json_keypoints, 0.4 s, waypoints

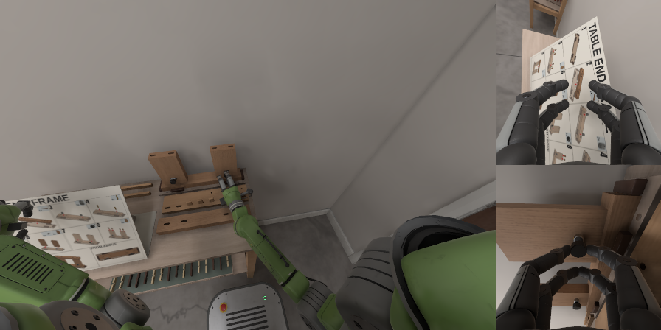R 580 19 941, 97 26 -1, 0 -5 -100, 19, tips 19 -16 147, 18 18 146, -18 6 142, -18 -5 142. L 376 551 1131, 45 54 -71, 88 -13 46, 29, tips 18 23 147, 18 -23 147, -18 -23 147, -18 22 146. Base. Camera 109 -12 1550, 65 -11 -75, -17 -98 0
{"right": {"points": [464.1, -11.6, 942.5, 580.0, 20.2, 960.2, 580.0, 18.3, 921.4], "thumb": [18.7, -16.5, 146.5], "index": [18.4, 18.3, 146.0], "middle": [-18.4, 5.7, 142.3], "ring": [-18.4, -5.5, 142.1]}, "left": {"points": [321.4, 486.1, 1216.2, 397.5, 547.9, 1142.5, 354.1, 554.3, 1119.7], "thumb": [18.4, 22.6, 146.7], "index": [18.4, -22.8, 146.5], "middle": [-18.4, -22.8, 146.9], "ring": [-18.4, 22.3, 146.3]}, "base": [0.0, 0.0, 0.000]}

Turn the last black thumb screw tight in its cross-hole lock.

{"right": {"points": [463.6, -11.7, 942.7, 579.7, 21.4, 959.0, 579.5, 16.5, 917.9], "thumb": [18.6, -18.3, 146.7], "index": [18.4, 19.3, 146.1], "middle": [-18.4, 6.7, 142.4], "ring": [-18.4, -6.5, 142.1]}, "left": {"points": [321.7, 486.0, 1216.0, 397.8, 547.9, 1142.5, 354.2, 554.3, 1119.5], "thumb": [18.2, 23.1, 146.8], "index": [18.4, -23.0, 147.1], "middle": [-18.4, -22.2, 147.1], "ring": [-18.4, 22.1, 146.2]}}
